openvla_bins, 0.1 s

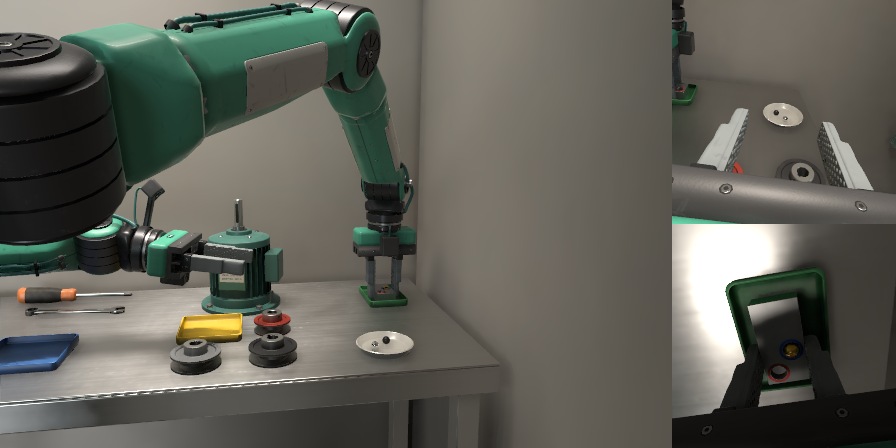R 90 127 1026, -1 98 17, 98 -3 19, 36. L -142 55 794, 99 12 1, -1 17 -99, 62. Camera 327, 0 -98 -18

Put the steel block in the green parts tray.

129 128 128 128 128 128 0 128 128 128 128 128 128 143
